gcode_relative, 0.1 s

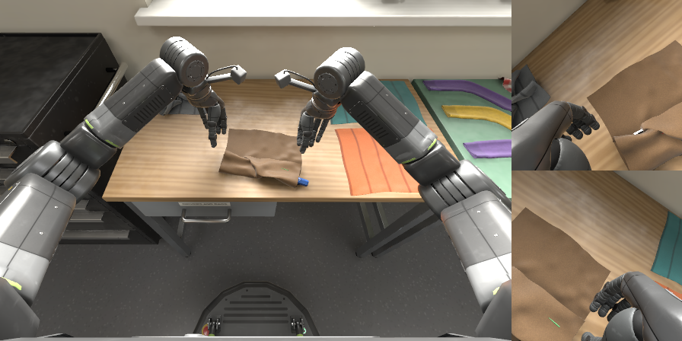R 501 -126 871, -42 12 -90, 90 -10 -43, 28, tips 15 26 124, 21 68 125, 4 70 125, -12 68 122, -27 72 109. L 531 104 875, -41 -3 -91, -91 12 41, 71, tips 15 -4 124, 21 -89 126, 4 -91 125, -12 -90 121, -27 -86 110. Base. Head 0 52. Camera 101 0 1339, 56 0 -83, 0 -100 0

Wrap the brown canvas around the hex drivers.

T1 G91 G1 X-0.2 Y0.3 Z-1.3 A0.0 B0.4 C0.1 S21.1
T1 M100 (thumb) 0.3 8.3 -1.4
T1 M100 (index) 0.0 -3.9 -1.3
T1 M100 (middle) 0.0 -1.9 -0.5
T2 G91 G1 X-0.2 Y-1.0 Z-1.2 A-0.1 B-0.6 C-1.3 S49.8
T2 M100 (thumb) 0.0 -2.8 0.1
T2 M100 (index) 0.0 3.8 0.0
T2 M100 (middle) 0.0 3.8 0.0
T2 M100 (ring) 0.0 3.8 0.0
T2 M100 (little) 0.0 3.0 -0.3
